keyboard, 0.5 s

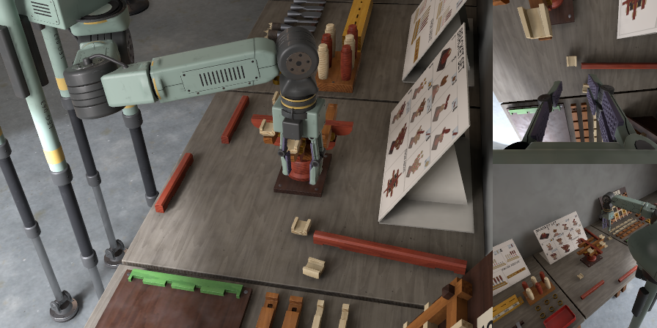R 41 748 944, 0 100 1, 93 1 -37, 44. Base. Camera 939, -5 61 79, 100 8 0

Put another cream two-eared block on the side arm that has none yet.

> d10 f90 s68 e4
